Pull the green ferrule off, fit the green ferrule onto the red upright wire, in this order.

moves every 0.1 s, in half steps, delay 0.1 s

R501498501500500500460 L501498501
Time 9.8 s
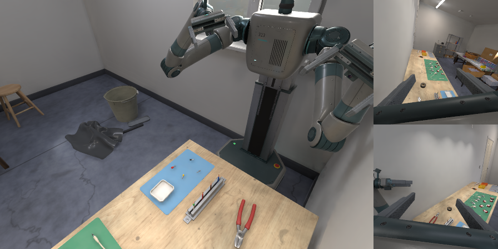C539 R523549422510518402403522494128e475607512 L578560348415522452447460575128e627628382

R501508493503502500460
R498526479506504500470
R496550458510508501500
R491574437516510501500
R489590421520512502500
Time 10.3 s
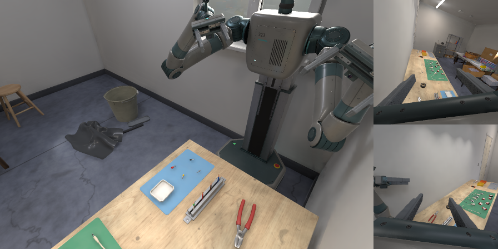C539 R522555418507522403402522498080e476608510 L578560348415523452447460575128e627628382

R489602413523514502500
R489606410523516502500 L502498504
R489608410524516501500
R486606410524516501500
R485608411526516502500
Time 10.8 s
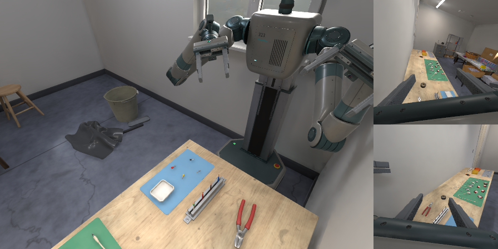C539 R519576399497537407403520511080e483615502 L579560348415523452447460575128e627628382

R485608411524516504500
R484608413523516502500
R484608413523516502500
R482608414523516502500
R482606414523516502500
